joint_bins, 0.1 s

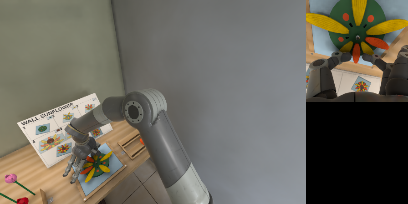R joints -24 41 32 94 -40 52 -93, 471 467 36, 5 13 -99, -82 57 4, 29, tips 0 -27 158, 30 123 159, 0 25 161, -30 121 161. Torso joints 687. Base. Camera 27 146 751, 80 -10 -60, -13 -99 0

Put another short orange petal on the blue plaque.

129 126 129 128 129 130 126 47 128 128 128 128 128 128 128 128 128 128 128 128 128 128 128 128
